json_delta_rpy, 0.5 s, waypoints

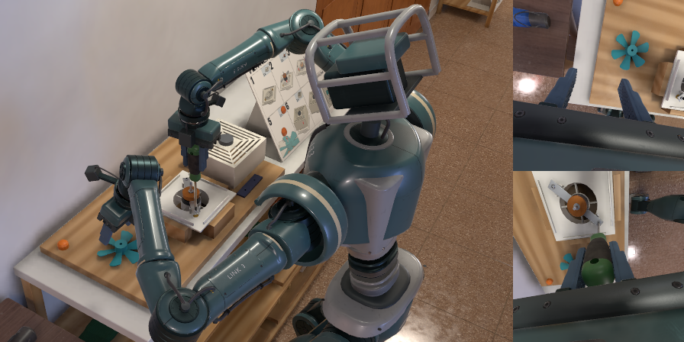R 393 115 241, 0 -2 -100, -98 -20 1, 31. L 390 375 225, 37 2 -93, 6 -100 0, 60. Base. Camera -382 1054 1220, 42 -65 -63, -81 -58 6

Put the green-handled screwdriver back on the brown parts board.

{"right": {"position": {"x": 16.2, "y": -5.7, "z": 15.8}, "rotation": {"roll": 4.1, "pitch": -1.2, "yaw": 14.6}, "grip": 0.23}, "left": {"position": {"x": 0.0, "y": -0.4, "z": 0.4}}, "base": {"forward": -0.1, "left": 0.1, "turn_left": 0.0}}
